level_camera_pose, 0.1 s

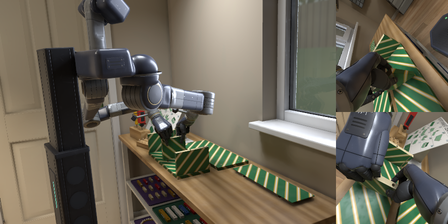R 37 455 1496, -15 98 -10, -39 3 92, 4, tips 16 32 124, 16 56 125, 6 45 63, -10 43 56, -22 41 51. L -37 453 1460, 28 95 11, -40 2 92, 3, tips 15 -34 124, 16 -58 126, 7 -45 62, -11 -43 56, -22 -42 51. Base. Camera 1330, -1 20 98, 100 6 0
R509614624485598490461503592004t500500500i500500500m500500500r500500500l500500500 L491613615528595511460502592003t500500500i500500500m500500500r500500500l500500500 B500500500

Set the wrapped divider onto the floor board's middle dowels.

R509617624485598490461503592000t504528489i506473486r500499500 L491616615528596511460501592000t504471488i505528486
